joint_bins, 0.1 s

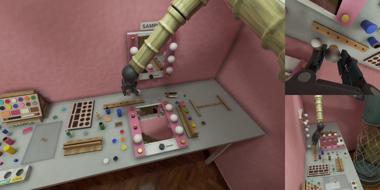R joints 115 44 22 106 56 41 -69, 747 -430 939, 37 -23 -90, 52 85 0, 44. Torso joints 845. Camera 284 7 1541, 43 -55 -72, -79 -61 0

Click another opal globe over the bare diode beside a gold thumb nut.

133 131 121 135 116 116 113 78 128
